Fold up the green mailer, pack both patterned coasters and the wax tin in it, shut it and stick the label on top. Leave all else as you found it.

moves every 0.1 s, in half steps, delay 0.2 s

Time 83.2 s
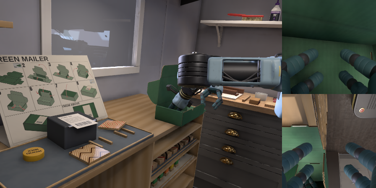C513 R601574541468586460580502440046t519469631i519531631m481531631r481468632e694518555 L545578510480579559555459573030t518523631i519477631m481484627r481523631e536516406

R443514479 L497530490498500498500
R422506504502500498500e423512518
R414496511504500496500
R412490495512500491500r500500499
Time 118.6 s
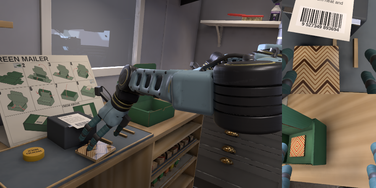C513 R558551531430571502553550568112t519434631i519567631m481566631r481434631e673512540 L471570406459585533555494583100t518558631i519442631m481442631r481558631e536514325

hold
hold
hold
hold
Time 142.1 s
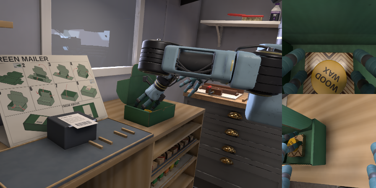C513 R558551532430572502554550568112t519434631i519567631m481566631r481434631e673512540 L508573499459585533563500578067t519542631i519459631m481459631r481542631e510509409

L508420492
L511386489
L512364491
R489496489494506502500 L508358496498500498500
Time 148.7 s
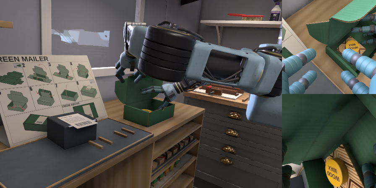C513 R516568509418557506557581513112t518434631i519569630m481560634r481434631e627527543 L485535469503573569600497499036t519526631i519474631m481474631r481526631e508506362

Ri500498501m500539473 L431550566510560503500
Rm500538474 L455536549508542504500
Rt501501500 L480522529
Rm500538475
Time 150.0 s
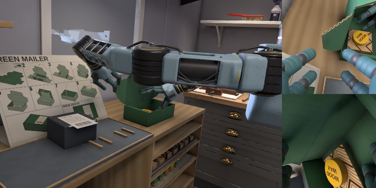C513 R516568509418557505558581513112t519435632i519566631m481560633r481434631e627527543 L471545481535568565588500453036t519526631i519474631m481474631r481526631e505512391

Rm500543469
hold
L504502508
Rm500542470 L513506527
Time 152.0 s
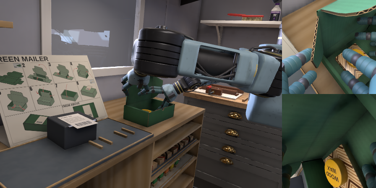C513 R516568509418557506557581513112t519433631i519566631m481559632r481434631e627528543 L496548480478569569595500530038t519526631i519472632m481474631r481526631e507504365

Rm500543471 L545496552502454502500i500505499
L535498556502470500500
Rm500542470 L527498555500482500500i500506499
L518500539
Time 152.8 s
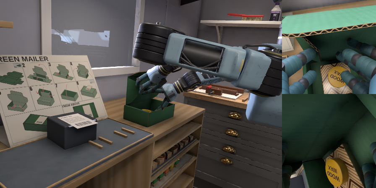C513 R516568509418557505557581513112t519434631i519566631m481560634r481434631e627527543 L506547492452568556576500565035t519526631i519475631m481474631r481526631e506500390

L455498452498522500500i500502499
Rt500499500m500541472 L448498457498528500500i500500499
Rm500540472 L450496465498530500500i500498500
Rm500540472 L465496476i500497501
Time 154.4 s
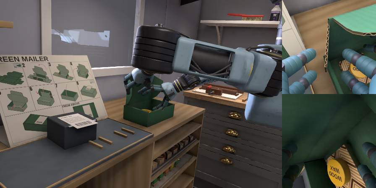C513 R515566509419558506558580513087t519449631i519553631m481550631r481447631e626526543 L494547481465569564588500548036t519526631i519474631m481474631r481526631e506503370

R554428493512494503500t500511500i500489500m500489500r500511500
R556438501518490499500t500511500i500489500m500489500r500511500
R557452509526484491500t500512500i500489500m500488500r500511500
R557464515533478484500t500505500i500488500m500495500r500512500
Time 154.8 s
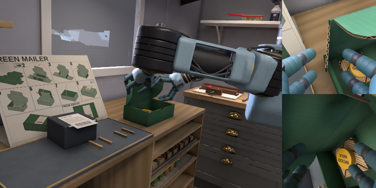C513 R525551507417556507556581520059t519464631i519539632m481535631r481461631e634519546 L495547481465568564588500548036t519526631i519474631m481474631r481526631e506503369

R557474521539474480500t500506500i500490500m500495500r500506500
R558480527543470476500i500495500r500505500
R558482529545470474500t500503499i500497499m500495499r500504499e540462500
R558484529547468473500t500507498i500490497m500488497r500511497e538464498
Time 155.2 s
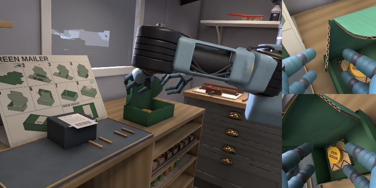C513 R533547510421561508559570540041t519472632i519529632m481528631r481470632e640514547 L495547481465568564588500548036t519526631i519474631m481474631r481526631e506503369

R558484529547468473500t500501500i500498500m500499500r500502500
R558486529547468473500
R556486527545470474500t500497501i500503501r500497501
R552486527545470474500
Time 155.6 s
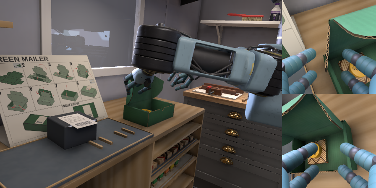C513 R543544515430570512558546568031t519476631i519523630m481522630r481476630e647508546 L495547481465569564588500548036t519526631i519474631m481474631r481526631e506503369

R541490526543470478500
R529492524541470482500
R507498520536472490500
R485504515532472498500
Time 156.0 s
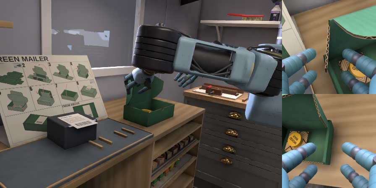C513 R552542520437575520548518586036t519474631i519526631m481525631r481474631e653506546 L495547481465569564588500548036t519526631i519474631m481474631r481526631e506503369

R452514509525472509500
R434518506517474515500
R448516501509482514500
R474508499
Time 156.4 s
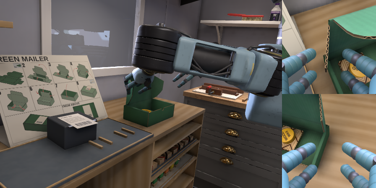C513 R546543523433571521531501595036t519474631i519526631m481525631r481474631e651507546 L495547481465569564588500548036t519526631i519474631m481474631r481526631e506503370

hold
hold
hold
hold
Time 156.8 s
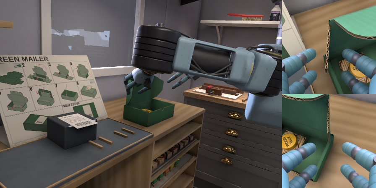C513 R542544523430568520527500596036t519474631i519526631m481525631r481474631e650508546 L495547481465569564588500548036t519526631i519474631m481474631r481526631e506503369

hold
hold
R502496500
hold
hold
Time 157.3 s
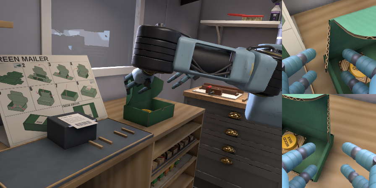C513 R542545523430568520527500596036t519474631i519526631m481525631r481474631e650508546 L494547481465569564588500548036t519526631i519474631m481474631r481526631e506503370

hold
R498500498
R482506501 L504502494502504502500
R466512506500500502500e468496502 L505504490504508502500
R452516509
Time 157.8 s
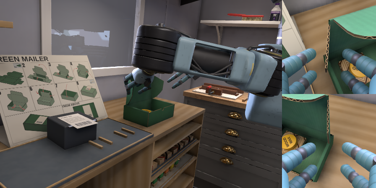C513 R542544524430568520527500596036t519474631i519526631m481525631r481474631e649508546 L495547481465568564588500548036t519526631i519474631m481474631r481526631e506503369

R451516511502500502500 L502502494
R466512508
hold
R498500500500500502500
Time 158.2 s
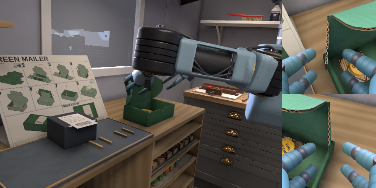C513 R534547525429568520527500596036t519474631i519526631m481525631r481474631e642507547 L495548480467567566589500545036t519526631i519474631m481474631r481526631e507504367

hold
hold
hold
hold
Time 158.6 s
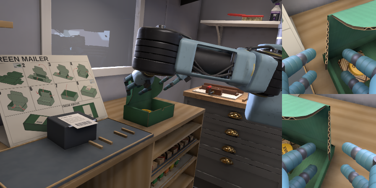C513 R533547526429567520527500596036t519474631i519526631m481525631r481474631e641508547 L495548480467567566589500545036t519526631i519474631m481474631r481526631e507504367

L502500498
L502500496
hold
hold
hold
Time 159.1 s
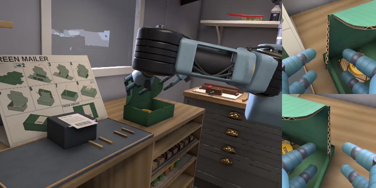C513 R533548526429567520527500596036t519474631i519526631m481525631r481474631e641508547 L495548479467567566589500545036t519526631i519474631m481474631r481526631e507504367

Rt500505500i500495500m500495500r500505500 Lt500495500i500505500m500505500r500495500
hold
Rt500505500i500495500m500495500r500505500 L502498498t500495500r500495500
Rt500505500i500495500m500494500r500505500 Lt500495500i500504500m500505500r500495500
Rt500505500i500495500m500495500r500505500 Lt500495500i500504500m500505500r500495500
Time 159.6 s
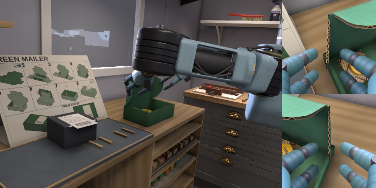C513 R533548526429567520527500596028t519478631i519522631m481522631r481478631e641508547 L495548479467567566589500545028t519522631i519478631m481477631r481522631e507504367

Rt500505500i500495500m500495500r500505500 Lt500495500i500504500r500495500
Rt500505500i500495500m500494500r500505500 Lt500495500i500504500m500505500r500495500
Rt500505500i500495500m500495500r500505500 Lt500495500i500504500m500505500r500495500
Rt500505500i500495500m500495500r500505500 Lt500495500i500504500r500495500
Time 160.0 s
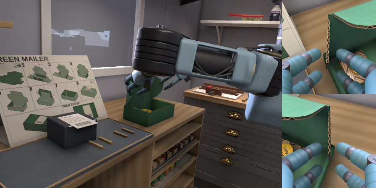C513 R533548526429567520527500596017t519484631i519517631m481516631r481483631e641508547 L495548479467567566589500545018t519517631i519482631m481482631r481517631e507504367

Rt500506500i500495500m500494500r500505500 Lt500495500i500504500m500505500r500495500
Rt500506500i500495500m500495500r500505500 Lt500495500i500504500m500505500r500495500
Rt500506500i500495500m500494500r500505500 Lt500495500i500504500m500505500r500495500
Rt500505500i500495500m500495500r500505500 Lt500495500i500504500m500505500r500495500
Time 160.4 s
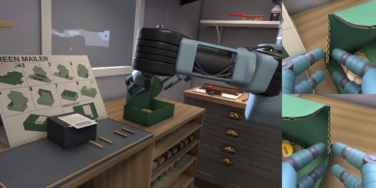C513 R533548526429567520527500596006t519490631i519512631m481510631r481488631e641508547 L495548479467567566589500545008t519511631i519486631m481487631r481512631e507504367

Rt500501500i500499500m500496500r500505500 Lt500496500i500499500m500505500r500495500
Rt500504498i500494498m500495498r500504498 Lm500505500r500496500
Rt500510494i500485492m500486492r500513493 Lt500497498i500505498m500504498r500496498
Rt500516491i500476486m500478486r500521487 Lt500491495i500515494m500513493r500487493
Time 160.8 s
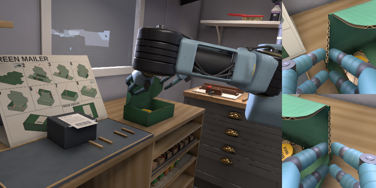C513 R533547526429567520527500596000t519493632i519510632m481506632r481493631e641508547 L495548479467567566589500545002t519505632i519487631m481493631r481507632e507504367

Rt500517491i500474485m500476485r500523486 Lt500486492i500524489m500521488r500478487
R502498496500502500500 L504498500500498500500t500485491i500525487m500523486r500477485
R500498492500510500500 L508498504500490500500
R497498486500518500500 L514498507500480500500e496488530
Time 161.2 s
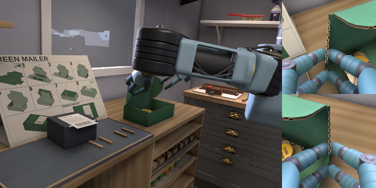C513 R533548526429567520528500596000t518495630i519508631m481504630r481494630e641508547 L495548479467567566589500545000t518504630i519490630m481494630r481505630e507504367

R493498480500524500500 L519498511500474502500r500478486e494488544
R493498480500526502500 L521498513500472502500
R491498478500526502500 L521498515500472500500
R491500480500524500500 L519500515500472500500
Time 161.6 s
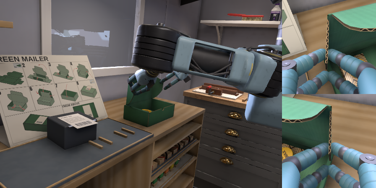C513 R532548524432567529540500592000t519495630i519508631m481504630r481494630e635508546 L497548481458567561582500557000t518503630i519490630m481494630r481505630e506502373

R493500480502522500500 L519500513500474500500
R495504480502520500500 L521504509502476502500
R505510478502514504500 L524510501504484504500
R515516475502508506500 L530516492504490506500
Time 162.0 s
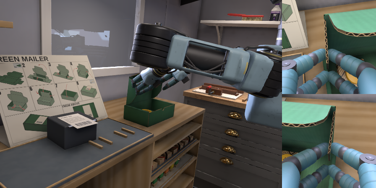C513 R530548521436567538551500586000t519495631i519508631m481504630r481494630e629507545 L499548483450567554573500568000t519504630i519490630m481494630r481505630e505501379

R525524475504502508500 L531524482504496506500
R531528474506500508500 L533528478506498506500
R531532476506500508500 L531534476506500506500
R527534479504498506500 L527536479506502506500
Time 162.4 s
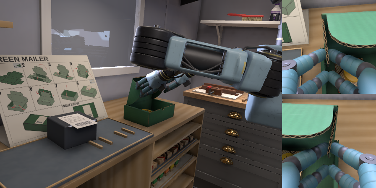C513 R533551517435563543555500583000t519495631i519508631m481504630r481494630e625509544 L504551481444563553569500573000t519504630i519490630m481494630r481505630e505503383

R523534483504498506500e506514502 L521536481504504506500e498516492
R519532487504496506500 L517532483504504506500e497520490
R518526491502496504500 L513528485502504504500e500518494
R514522493502496502500 L509526487502504502500e499516490
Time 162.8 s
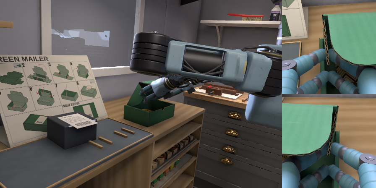C513 R537557514432559544555500584000t519495631i519508631m481504630r481494630e626512545 L508556478442559556569500572000t519504630i519490630m481494630r481505630e505507381

R510518495502496502500 L508520492502504502500
R508514496 L506518494502504502500
R506510496500498502500 L504512496
hold
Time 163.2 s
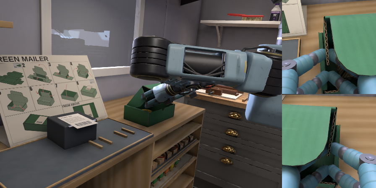C513 R539560513430557544553500585000t519495631i519508631m481504630r481494630e627514545 L509560476442557558571500571000t519504630i519490630m481494630r481505630e504509380

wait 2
Lt500489495i500519491m500517491r500483491
L502500498t500496498i500507497m500506497r500494497
Lt500501500i500499500m500499500r500501500
L504498494498502498500t500503500i500497500m500497500r500503500
L511488475496506492500t500505500i500495500m500495500r500505500
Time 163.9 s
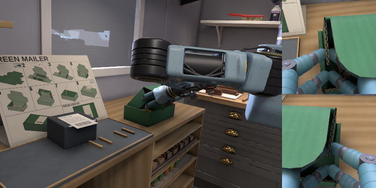C513 R540561513430557543553500585000t519495631i519508631m481504630r481494630e628515545 L510561476442556559571500570000t519505630i519489631m481493630r481506631e504509380

L514478453489514485500t500520500i500483500m500484500r500516500
L502468434478528469500i500480500m500483501r500518501
L488462431470542458500t500515500i500489500r500515500
L483450443466552460500i500497500
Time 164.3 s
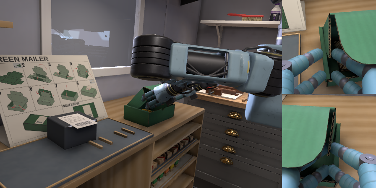C513 R540561513430556543553500585000t519495631i519508631m481504630r481494630e628515545 L511559471448562559575499567019t519516631i519480631m481485631r481514631e505508375

Rt499516492i501475485 L490440462467560476500t500502501i500502500
L503428488466568504500
R502500502 L517424511468574530500r500501500
L528426535469580550500e491442559
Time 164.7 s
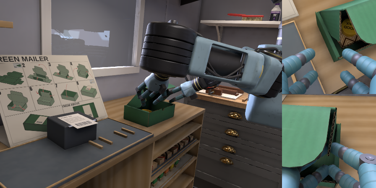C513 R539561513430556543553500585000t519495631i519508631m481504630r481494630e628515545 L510550461482582554593496537037t519526631i519473631m481475631r481526631e511501356

Ri501475486 L537434556471584560500
Ri501475486 L544448582469588562500
Ri501475485 L552462603467590560500
Ri501475485 L556472619465590558500
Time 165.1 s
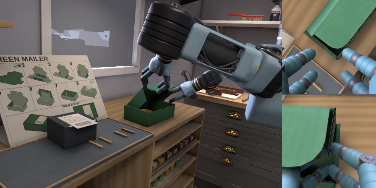C513 R540561513430556543553500585000t519495631i519508631m481504630r481494630e628515545 L514539468481585549596526493036t519526631i519474631m481475631r481526631e510493364

Ri501475485 L559478625467586556500e524452655
Ri501475486 L560492619474570545500e536464644
Ri501475486 L558508605482550533500
Ri501475486 L548524582491528519500
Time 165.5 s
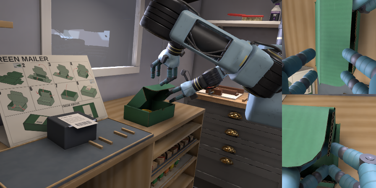C513 R540561513430556543553500585000t519495631i519508631m481504630r481494630e628515545 L523534488475587542565547441036t519526631i519474631m481475631r481526631e511484389

Ri501475486 L535532558
Ri501475486 L520526531
Ri502475486
Ri502475486
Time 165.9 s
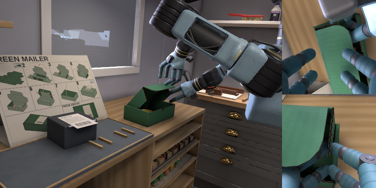C513 R540561513430556543553500585000t519495631i519508631m481504630r481494630e628515545 L532538502472587541548549427036t519526631i519474631m481475631r481526631e517481408

Ri502475486
Ri502475485
Rt500512494i501481490m500483490r500517491
Rt500504498i500493497m500494497r500506497 Lr500501501
Rt500499500i500501500m500501500r500499500
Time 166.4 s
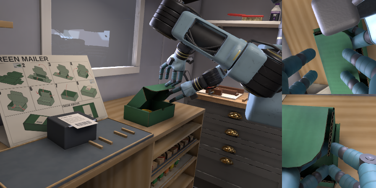C513 R540561513430556543553500585000t519495631i519508631m481504630r481494630e628515545 L532539503472587541548550428036t519526631i519474631m481475631r481526631e517482410

R502498496t500497500i500503500m500503500r500497500
R506496496500498498500t500495500i500505500m500505500r500495500
R526488495496494494500t500482499i500517499m500516500r500484500
R546478498489488489500t500482500i500518500m500517501
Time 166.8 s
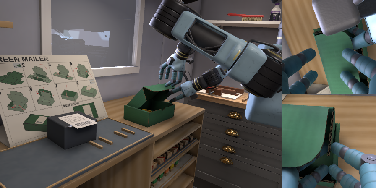C513 R540561513430557543552500585004t519491631i519511631m481507631r481491630e628515545 L532539503472587541548550428036t519526631i519474631m481475631r481525631e517482410

R561468513477474473500t500487500i500512500m500514500r500487500 L502502498502498502500
R562464529462462462500i500504500m500508500 L502504498502496502500
R546466542450458459500r500497500 L500506498502494502500r500502500
R523470549440464461500 L500508496502494502500
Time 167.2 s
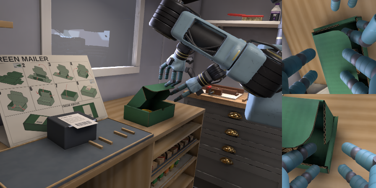C513 R549557515434571527541504591035t519475631i519526631m481523631r481476631e645510547 L532540503472586542549551429036t519526631i519474631m481475631r481525631e517482410

R481486557432482468500 L498510496502494502500
R445502565426502472500 L498508496502494502500
R420516572424518474500e416504506 L498506496r500503500
R412528571426524474500
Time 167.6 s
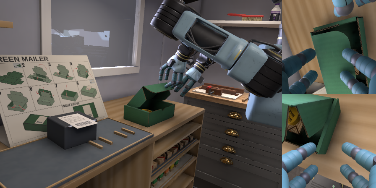C513 R551555522448585492531527591035t519475631i519525631m481525631r481475631e654508546 L532541503469586542551552431036t519526631i519474631m481475631r481525631e517482411

R420538548439522479500
R435550520457518486500
R456556494478512493500 L500498496502500500500r500503501
R473558483
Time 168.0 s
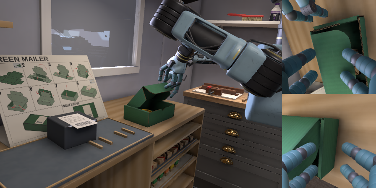C513 R536560533458582462547556569035t519475631i519525631m481525631r481475631e638510546 L531541503468585541551552432036t519526631i519474631m481475631r481526631e518482411

R489550487
R498538494
R502520500
hold
